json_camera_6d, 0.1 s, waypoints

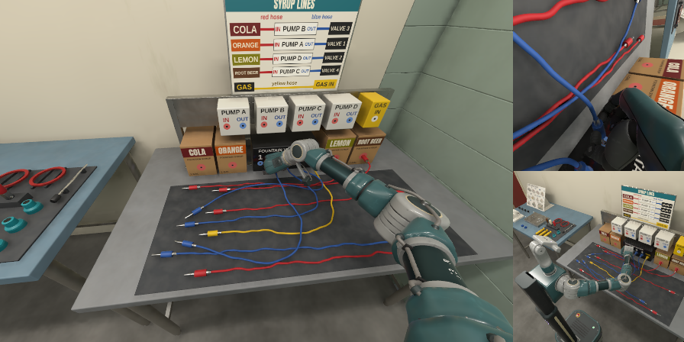R 79 -5 804, 9 9 99, -96 29 6, 5, tips 19 32 107, 18 60 109, 6 45 62, -10 43 56, -22 41 51. Base. Head -6 41. Camera 564, 0 -75 -66
{"arm": {"position": [0.079, -0.005, 0.804], "rotation": [0.282, 0.953, -0.114, -0.955, 0.290, 0.062], "gripper": 0.005, "thumb": [0.019, 0.032, 0.107], "index": [0.018, 0.060, 0.109], "middle": [0.006, 0.045, 0.062], "ring": [-0.010, 0.043, 0.056], "little": [-0.022, 0.041, 0.051]}, "base": [0.000, 0.000, 0.000], "head": [-0.104, 0.716]}

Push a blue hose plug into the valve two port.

{"arm": {"position": [0.078, -0.007, 0.805], "rotation": [0.281, 0.953, -0.111, -0.955, 0.289, 0.065], "gripper": 0.000, "thumb": [0.020, 0.055, 0.091], "index": [0.023, 0.037, 0.092], "middle": [0.006, 0.045, 0.062], "ring": [-0.010, 0.042, 0.056], "little": [-0.022, 0.041, 0.051]}, "base": [0.000, 0.000, 0.000], "head": [-0.103, 0.729]}
